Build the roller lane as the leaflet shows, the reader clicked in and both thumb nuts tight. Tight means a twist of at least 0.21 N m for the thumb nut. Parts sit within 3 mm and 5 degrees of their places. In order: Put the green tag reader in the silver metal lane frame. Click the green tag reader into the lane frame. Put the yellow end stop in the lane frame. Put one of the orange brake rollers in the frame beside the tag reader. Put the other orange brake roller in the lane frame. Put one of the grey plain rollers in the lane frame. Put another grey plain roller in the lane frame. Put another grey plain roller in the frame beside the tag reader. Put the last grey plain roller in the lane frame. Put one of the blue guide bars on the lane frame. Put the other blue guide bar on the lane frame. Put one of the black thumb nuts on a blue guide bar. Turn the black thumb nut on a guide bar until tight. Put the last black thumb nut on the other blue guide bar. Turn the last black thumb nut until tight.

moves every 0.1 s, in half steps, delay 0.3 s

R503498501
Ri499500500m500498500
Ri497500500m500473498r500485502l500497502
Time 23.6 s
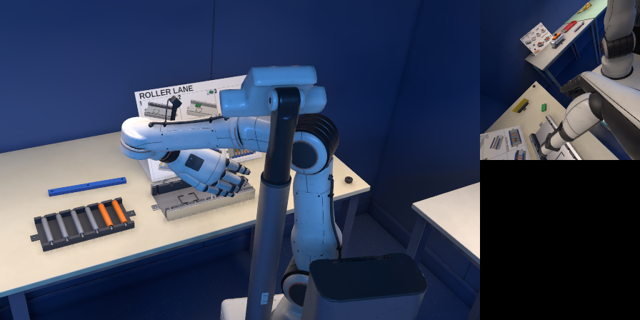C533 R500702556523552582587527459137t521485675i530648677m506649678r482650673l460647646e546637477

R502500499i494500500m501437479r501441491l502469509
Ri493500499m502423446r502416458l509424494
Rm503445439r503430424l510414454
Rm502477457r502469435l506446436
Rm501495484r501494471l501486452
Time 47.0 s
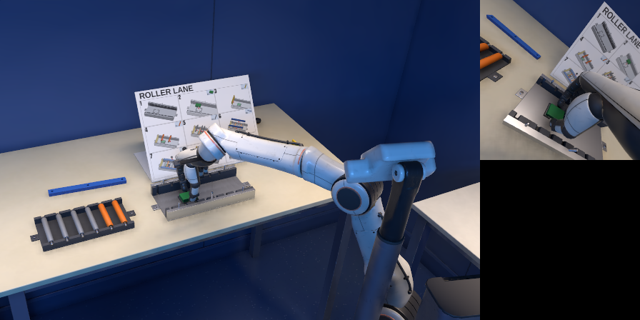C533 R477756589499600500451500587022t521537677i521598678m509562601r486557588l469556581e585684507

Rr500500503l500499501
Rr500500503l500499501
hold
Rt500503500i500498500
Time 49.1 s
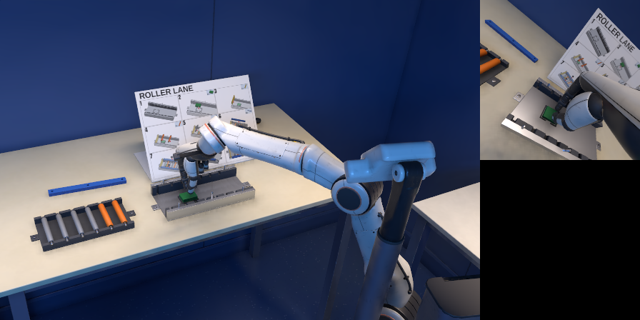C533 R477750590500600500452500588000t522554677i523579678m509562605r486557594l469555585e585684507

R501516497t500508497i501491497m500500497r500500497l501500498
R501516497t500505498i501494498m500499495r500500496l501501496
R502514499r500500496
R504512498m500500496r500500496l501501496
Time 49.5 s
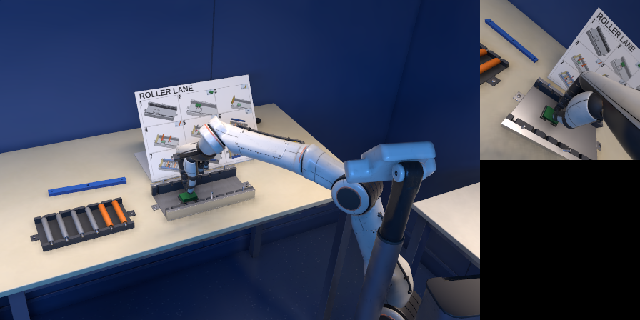C533 R477751590500600500452500588000t521557677i523575679m509562605r486557594l469555585e584684507

R504518498t501510497i502491497m500501497r500501497l500501497
R504524498t501515496i502485495m500500496r500501496l500501497
R504530498t501516495i502484494m500500496r500501496l500501497
Rm500500496r500501496l500501497
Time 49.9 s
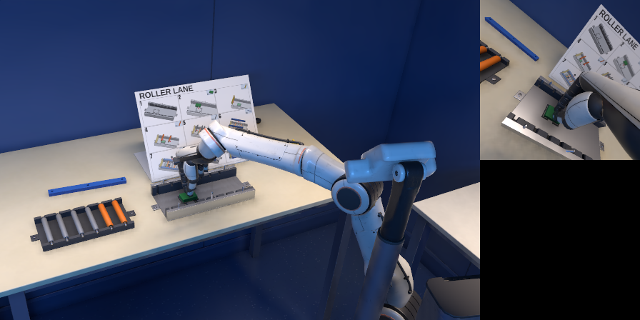C533 R477753590499600500452499588000t521557676i524573678m509561601r486557590l470556581e585684507

R503526501t502514495i503486495m500500496r499501496l500501497
R503512501t502516495i503485494m500501496r499501497l500501497
R503496501r499501497l500501497
R502480499m500501497r500502498
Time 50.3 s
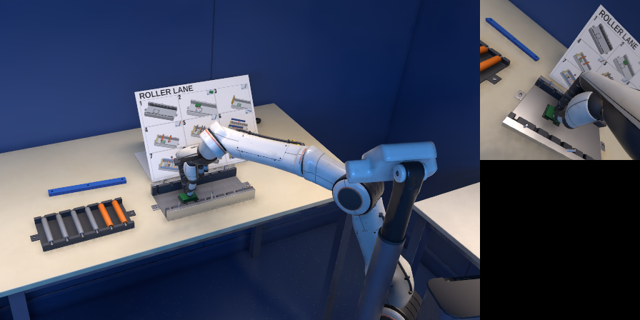C533 R477754589498600500452499588000t521558677i524573678m509562595r486558584l469558576e585684507

R504468498m500502498
R504474498r500502499
Rm500501499
hold
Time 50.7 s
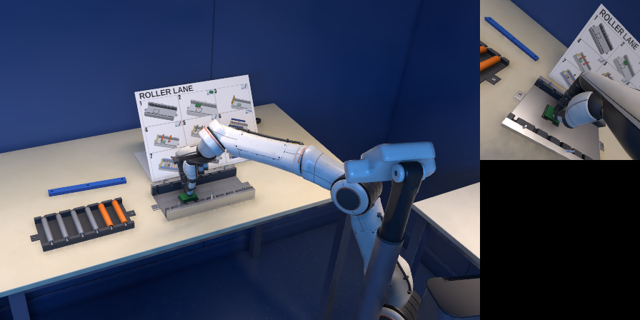C533 R477753590500600500452500588000t522558677i524574678m509563591r486559581l469559573e584685507

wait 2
Rt501514494
Rt501507497i501492497m500501497r500501497l500501498
Rt500502499i500497499m500500499r500501499l500500499
Rt500502499i500498499m500499503r500499502l501499502
Rt500502499m500498507r500498505l501498505
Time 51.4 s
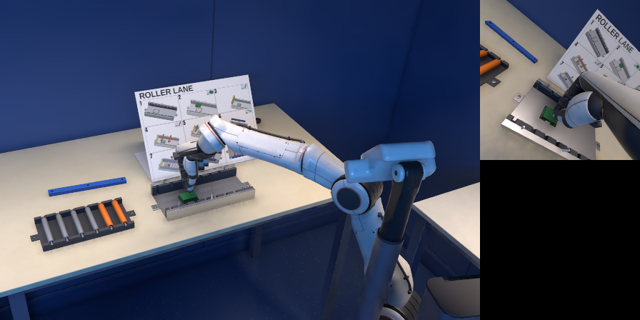C533 R477749590500600500452500588000t522558677i524574678m509564589r486561580l469559572e585684507

Rm500498506r500498505l501498505
Rm500499505r500499504
R504482498t500501499i500499500l501500502
R504454498t500495500i499506501m500500506r500499503l501500502
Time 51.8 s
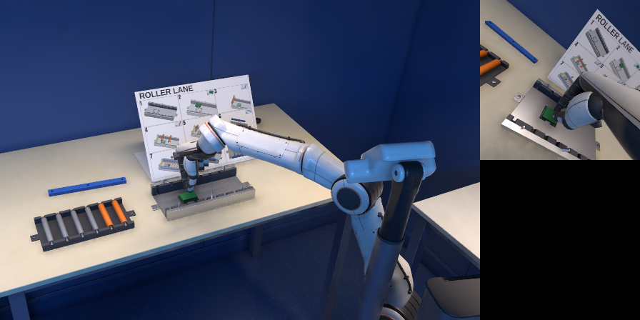C533 R477749590500600500452500588000t521557676i524575678m509564590r486561580l469559573e585684507

R514436507502494499500t500488500i499513500m499500508r499501505l500499502
R533438520506486499500t500487501i498514500m499500508r499501505l501497505
R554458533511478500500m500499505r500501504
R565480539513470499500t500497500m500500502l501499504
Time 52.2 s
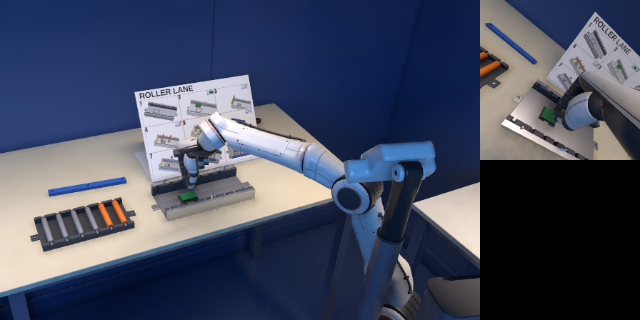C533 R477745590499600500452500588000t521556676i524576679m509562597r486559585l469557577e585684507

R572496544513468499500r500499502
R575500545513468499500l500501502
R575498545513468501500r500499501
R577498544513468501500r500499501
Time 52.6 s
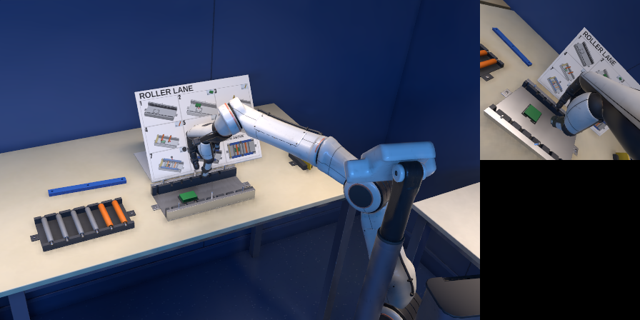C533 R487736597500600508438494578011t521543677i522589679m509562605r486560591l470555582e593681505

R577498544513468501500r500499501
R576500547513468499500t500501501r500499501
R576500547513468499500r500499501
R578500546513468499500t500501500
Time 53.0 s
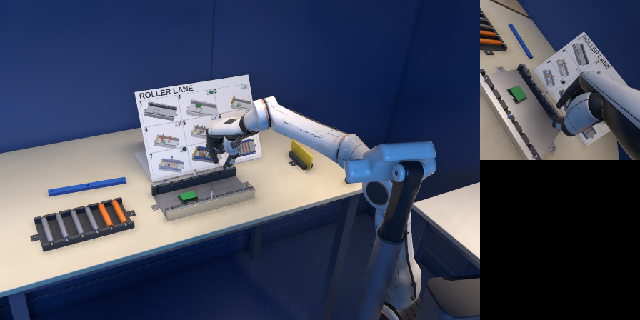C533 R503736607498598518421488560011t521544676i522589679m509562605r486559593l469555584e603678503

R577498544513468499500
R578498546514468498500
R576500547514468498500
R575502545513468499500
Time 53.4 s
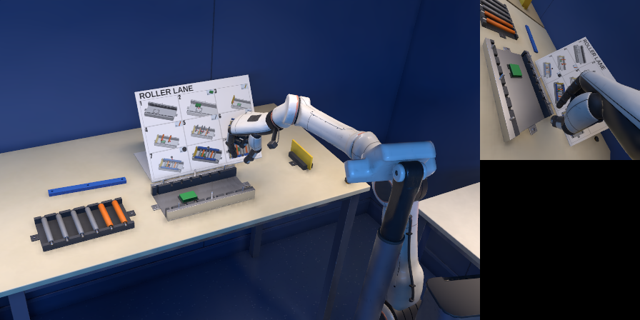C533 R519736618494596527409484537010t521545677i522589679m509562605r486557594l469555584e608677504

R579502548513468499500
R577500549513468499500
R575502545512468497500
R576502547512468497500
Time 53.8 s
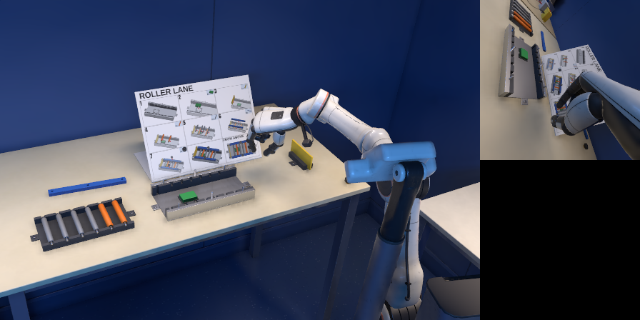C533 R535736629487593535402482511010t521545676i522589679m509562605r486557594l469555584e611678510

R576502547512468497500
R579504548512468497500
R573504546512468497500
R573506546512468497500
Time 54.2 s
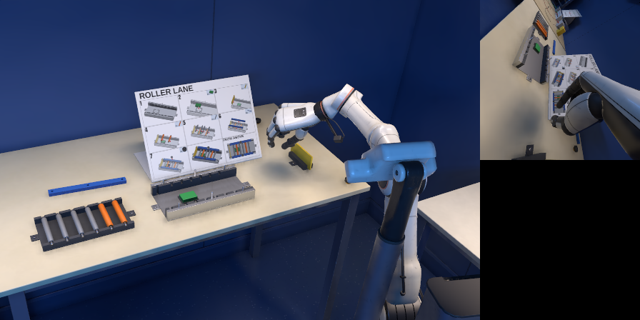C533 R551736640478588541403483485010t521545676i522589679m509562605r486557594l469555584e614682521

R558518537509476496500
R540532526505484498500
R518530512501490497500
R508516503
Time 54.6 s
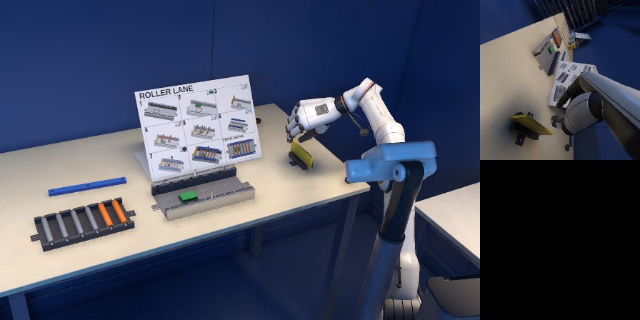C533 R567736650468584544410487460010t521545676i522589679m509562605r486557594l469555584e619692537

hold
Ri500501500
hold
hold
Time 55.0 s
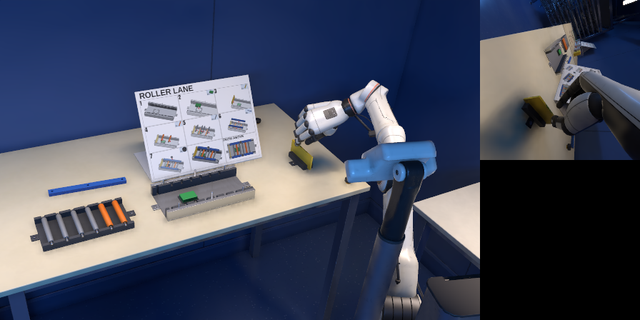C533 R573742654465583543413489451010t521545676i522589679m509562605r486557594l469555584e621697544

hold
hold
R499500498
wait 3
R502508495502502499500
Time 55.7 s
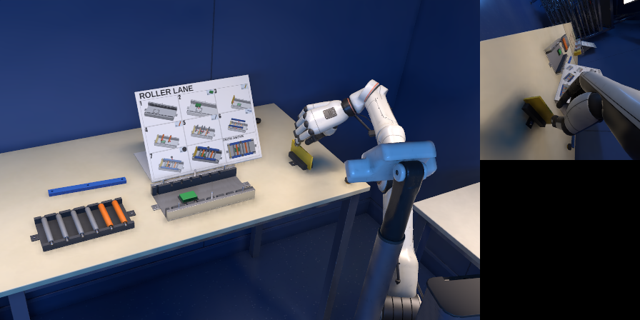C533 R573742654466584543413489452010t521545676i522589679m509562605r486557594l469555584e621697544

R501520493
R502522495
R503522497502500499500
R501520497
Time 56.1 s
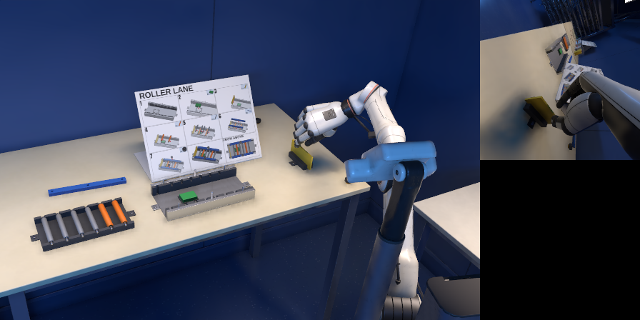C533 R573743654466583544413490452010t521545676i522589679m509562605r486557594l469555584e621697543

R501518497
R501510497
hold
hold
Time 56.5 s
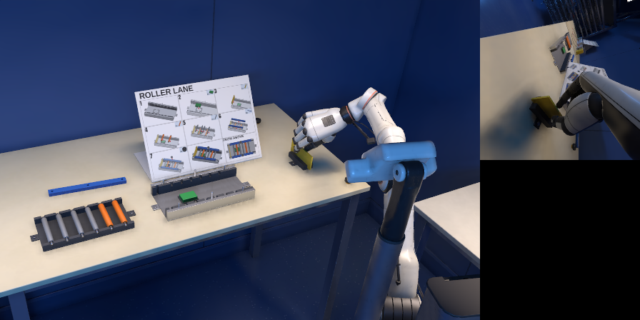C533 R573749654467583544413490452010t521545676i522589679m509562605r486557594l469555584e621695542

Rt500502500i500497500
Rt500504500i501495500
hold
Rt500504500i501495500
Rt500503500i500495500
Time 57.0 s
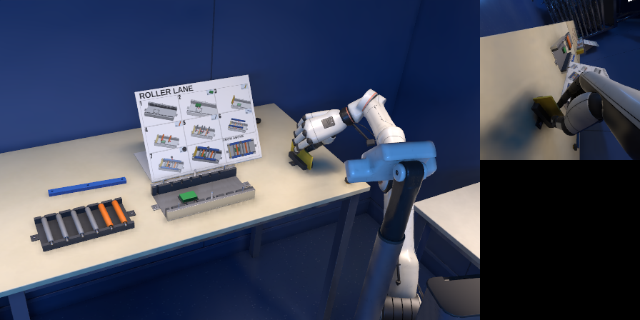C533 R573750654467583544413490452009t521545676i522589679m509562605r486557594l469555584e621695542

Rt500503500i500495500
Rt500504500i500495500
Rt500504500i500495500
Rt500504500i500495500
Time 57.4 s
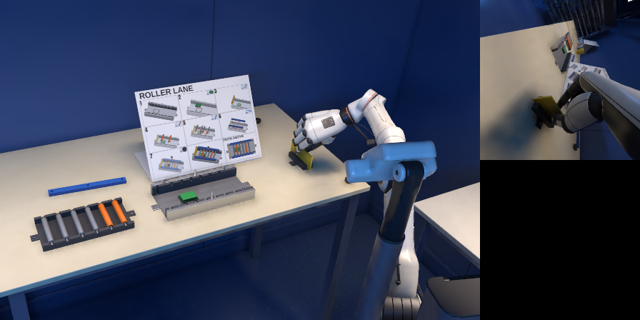C533 R573750654467583544413490452001t521550676i523583679m509562605r486557594l469555584e621695542

Rt500500499i500498499
Rt500504498i501494497m500500499r500500498l501500499
Rt501509497i502490496m500499495r500500496l501501496
Rt501512497i502489496r500500496
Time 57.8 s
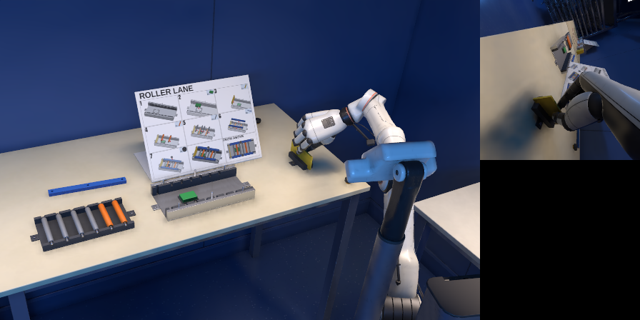C533 R573750654467583544413490452000t521553677i523578679m509562605r486557594l469555584e621695542

Rt501511497m500500495r500500496l501501496
Rm500500495r500500496l501501497
Ri502489496r500501496l501501497
Rm500500496r500501496l500501497
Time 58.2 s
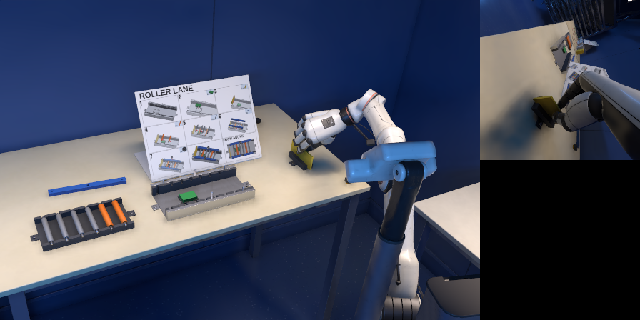C533 R573750654467583544413490452000t522554676i523576678m509561601r486557590l470556581e621695542

Rm500500496r500501496l500501497
R500492500
R500482500m500500496r500501496l500501497
R501458497
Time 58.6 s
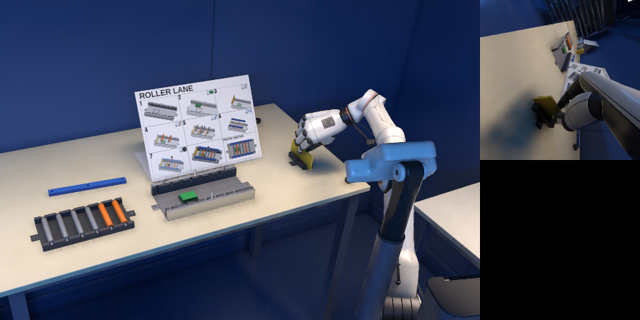C533 R573750654467583544413490452000t522554676i524576678m509562597r486558586l470557578e621695542

R501434497m500501497r499501497l500501497
R495420494
R484424488m500502498r499502499
R456446469
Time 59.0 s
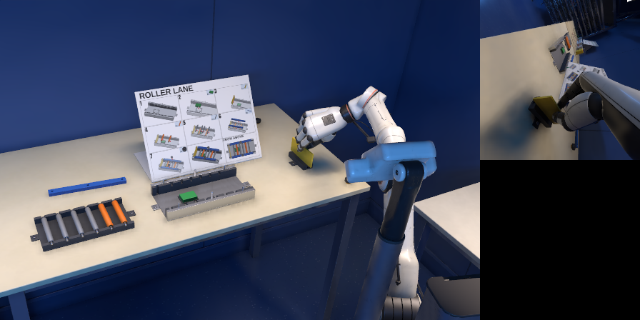C533 R573747654467583544413490452000t522554676i524576678m509562592r486559582l469559574e621695542

R428470451
R414488440
R413494438
R413498438
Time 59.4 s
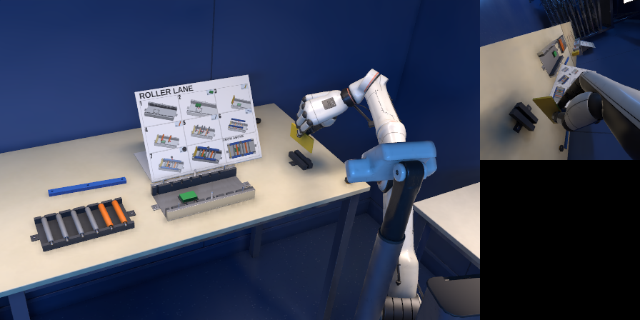C533 R569730651467583544413490452000t522554676i524576678m509564589r485560580l469559572e619694540

R414496440
R414498440
R416498439
R417498441
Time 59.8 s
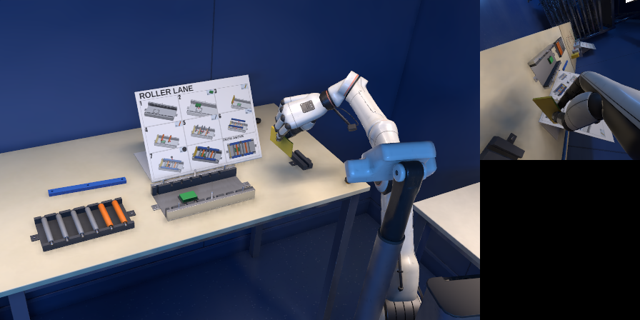C533 R552729640467583544412491453000t522554676i524576678m509564589r485560580l469559572e613686528

R413496438
R416498439
R416496439
R414496440
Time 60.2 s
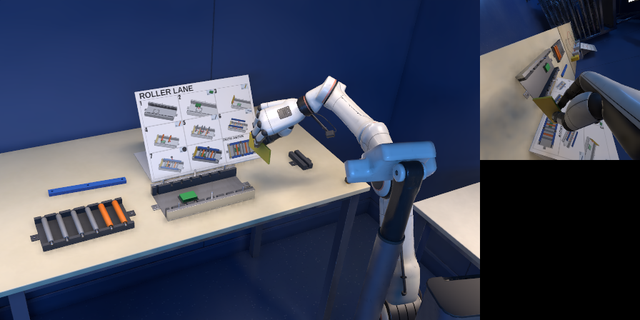C533 R533729627467583544412491453000t522554676i524576678m509564589r485560580l469559572e609681518

R416498439
R416498439
R416496439499498503500
R417498441
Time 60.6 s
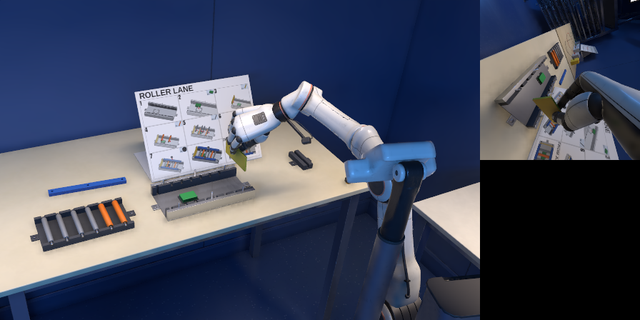C533 R511729613467584544412491453000t522554676i524576678m509564589r485560580l469559572e606680512

R414498440
R417498441
R414496440
R417496441
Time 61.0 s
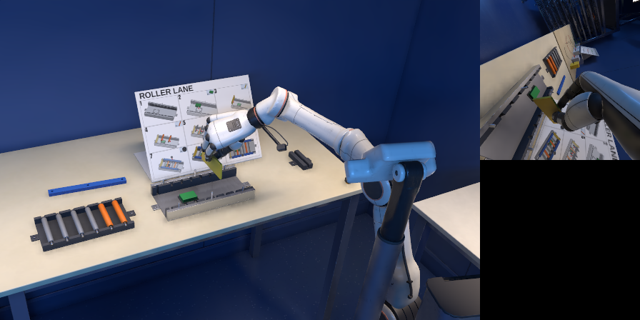C533 R494729601467584544412490453000t522554676i524576678m509564589r485560580l469559572e601679509

R420500444
R430510450
R446526463
R468538477
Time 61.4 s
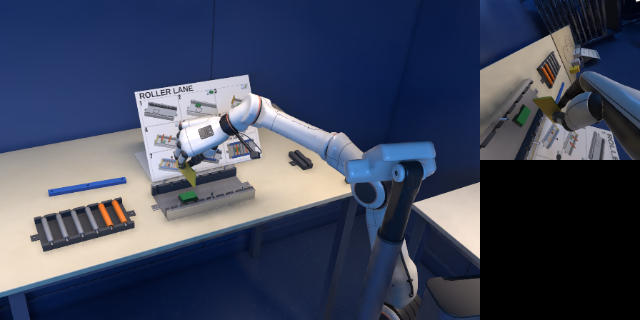C533 R472729587467584543413490453000t522554676i524576678m509564589r485560580l469559572e595681508

R486542489
R498528496
hold
R502498499
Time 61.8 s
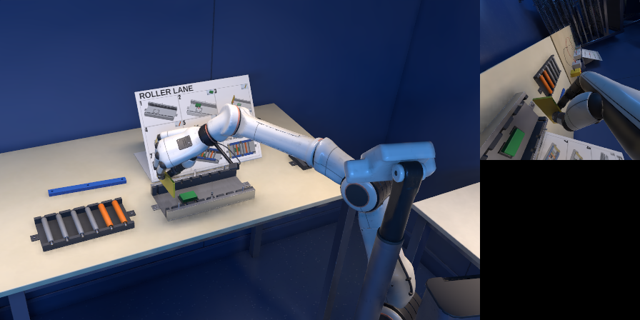C533 R460734579467584543413490452000t522554676i524576678m509564589r485560580l469559572e590682507

hold
hold
hold
R504496498
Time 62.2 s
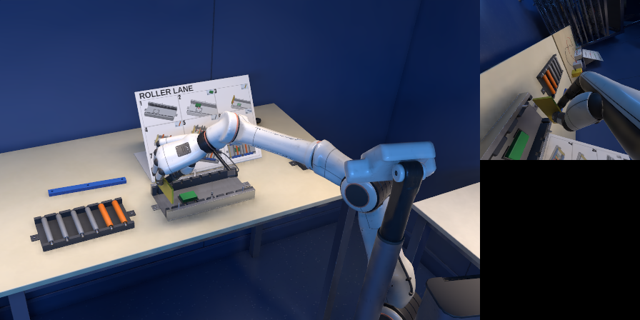C533 R459738578466583544413490452000t522554676i524576678m509564589r485560580l469559572e590682507

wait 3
R501504502495506498500
R499512503491510495500
R498516501493506494500
R499512498497502499500
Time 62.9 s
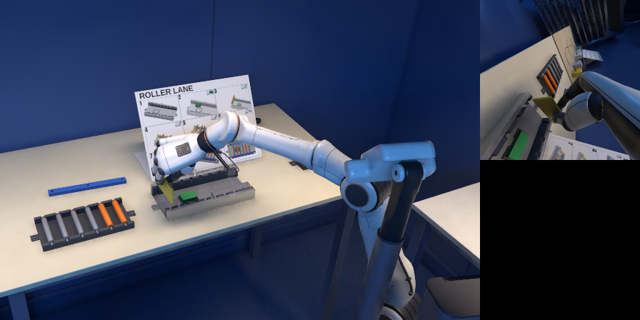C533 R459738578466583543413489452000t522554676i524576678m509564589r485560580l469559572e590682507

R501506502
R502504504
R501502502503500501500t502511497i501490497r500501499
R501504497505500502500
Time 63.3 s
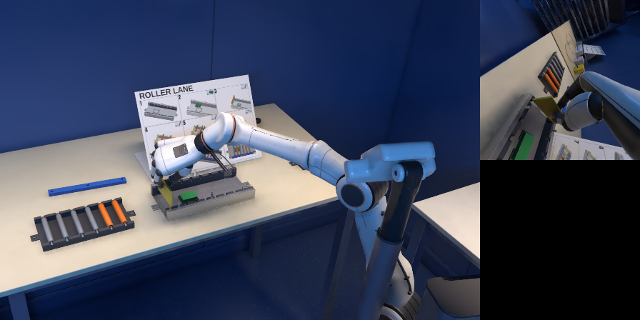C533 R459741579471587541410490457000t522554676i524576678m509564589r485560580l469559572e588683509

R504502494509500505500
R506504495509500505500
R506506495506500504500
R505510496503500503500
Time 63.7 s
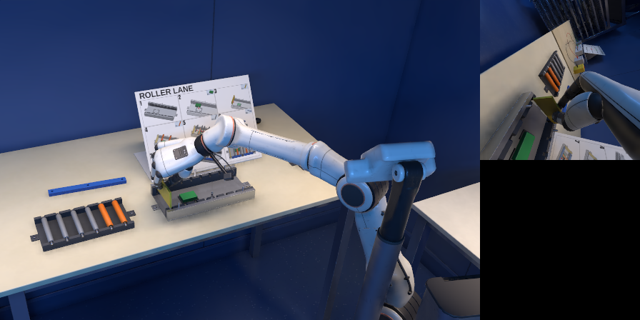C533 R458743579470585542411490457000t522555676i523577679m509564589r486561579l469559572e588683508

R503514497
R503518497
R502522499
R502522499
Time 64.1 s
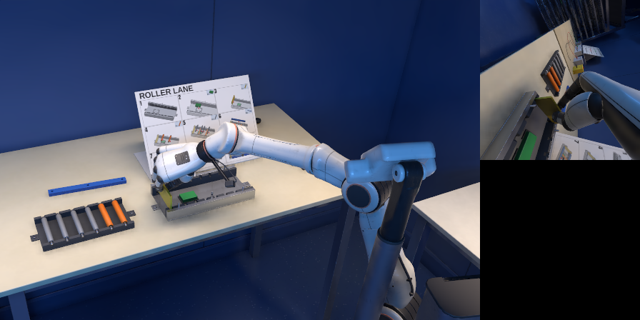C533 R459744578467583546411489456000t522555676i523577679m509564589r486561579l469559572e590682506

R504514498
hold
hold
hold
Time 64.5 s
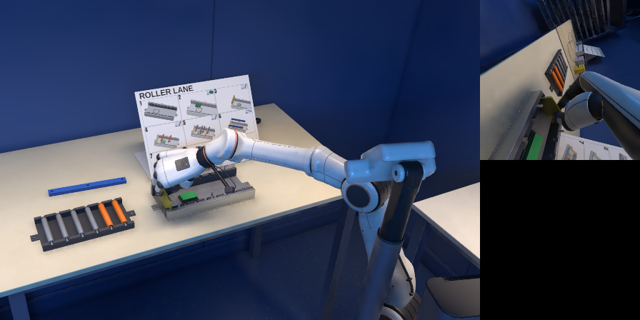C533 R459749578467582546411489456000t522555676i523577679m509564589r486561579l469559572e590682506

Rt501505498i501495498
Rt501500500i500499500
Rt500499500i500501500
Rt500498500i500502500
Rt500498500i500502500
Rt500497500i499503500
Rt500492500i498510499m500497504r500498505l501498505
Rm500499505l500498504
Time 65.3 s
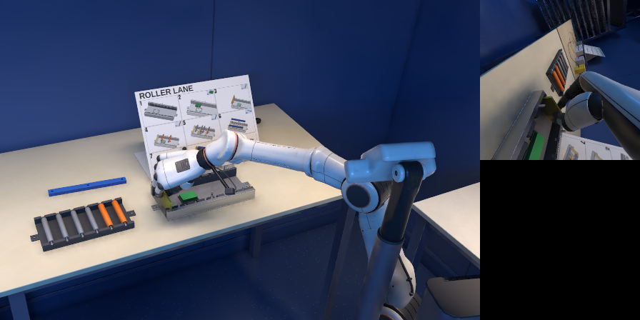C533 R459750578467582546411489456000t521553676i523578679m509564589r486561579l469559572e590682506

Rm500498511r500497510l501497508
Rm500501507l500499504
R502482499m500500504r500500505
R502456499m500500503r500500503l501500502
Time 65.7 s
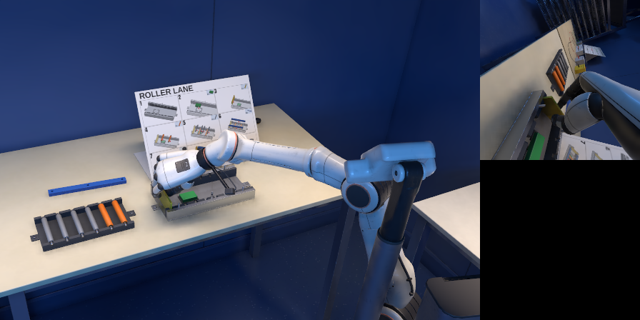C533 R459750578467582546411489456007t521546676i522586678m509562592r486559583l469558575e590682506

R493438494501500502500i500499500m500500503r500500503l501500502
R477436484502500504500i501499500m499500503l501500502
R455454472504500505500m499500503r500499502l500500503
R436478459506498508500m499500503
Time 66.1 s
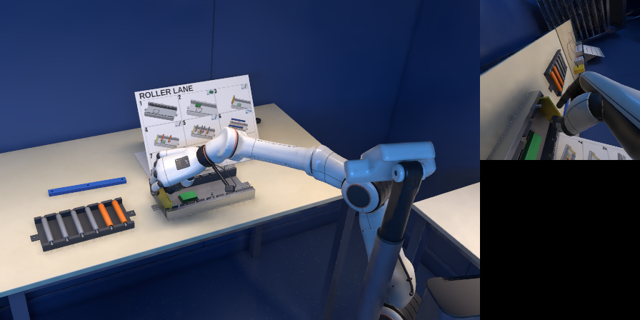C533 R459746578467582547411489456010t521544676i522589678m509562600r486558591l469556580e591682506

R423496451507498510500m499500503r500500501
R423500451508498512500l501499501
R427504454508498512500
R438514460508498512500
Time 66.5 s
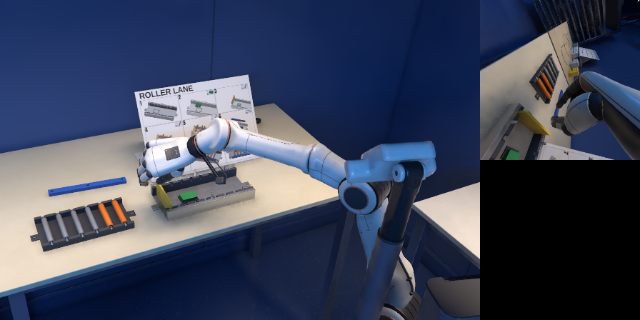C533 R452736574465580548411488456010t521544676i523589678m508562603r486557593l469556583e587683505

R453526468507498510500
R472538482
R490544491m499500500
R498546496i501500500
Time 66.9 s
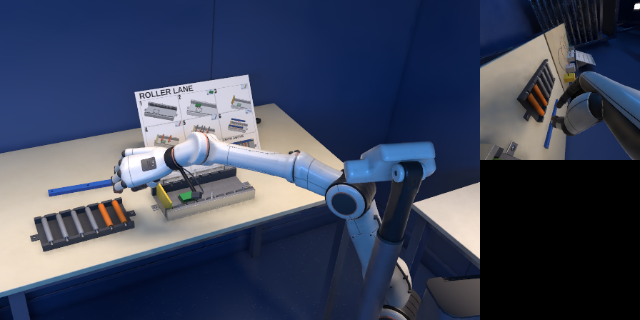C533 R433738563458575552413483454010t521544676i523589678m508562605r486557594l470555584e580686504

R502532499
R502516499m499500500
R502502499i501500500
hold
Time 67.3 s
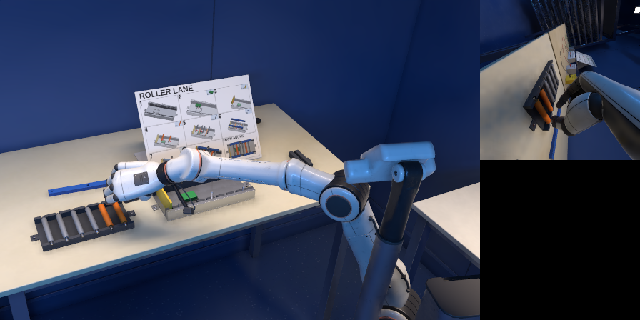C533 R429746561457573553413482453010t521544676i523589678m507562605r486557594l470555584e577687504

Ri501500500
R502506499m499500500
R500518500
R500528500
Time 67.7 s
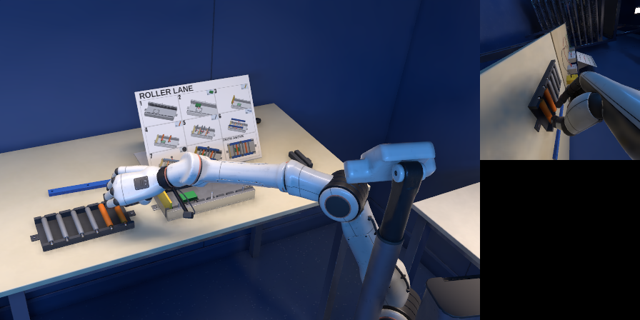C533 R428749561456573553414482453010t521544676i525588678m506562605r486557594l470555584e577688504

R502530499i501500500
R502520499
Rm499500500
hold
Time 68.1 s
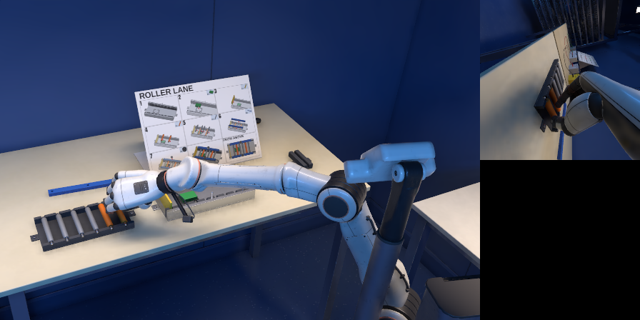C533 R428754561456573553414482453010t521544676i526588678m506562605r486557594l470555584e576688504

R504498498i499501500
Ri500501500
hold
Rm499500500
